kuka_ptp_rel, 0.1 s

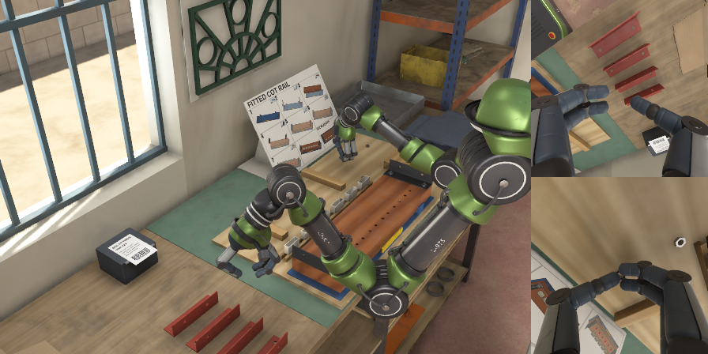R joints 1 28 86 -18 -77 -155, 686 -270 50, 0 0 -100, -88 48 -1, 0, tips 0 -8 129, 12 8 131, -12 7 131. L joints 32 22 125 -17 -104 -166, 470 499 195, 6 5 -100, 55 83 8, 26, tips 0 22 129, 12 -21 130, -12 -21 130. Torso joints 543. Base. Camera -137 1187 1033, 53 -66 -54, -79 -62 -2

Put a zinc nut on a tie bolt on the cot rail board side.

R: PTP_REL {A1 -2.56, A2 -0.99, A3 2.09, A4 -0.10, A5 -1.27, A6 0.01}
R: GRIP(0.2)
L: GRIP(26.4)
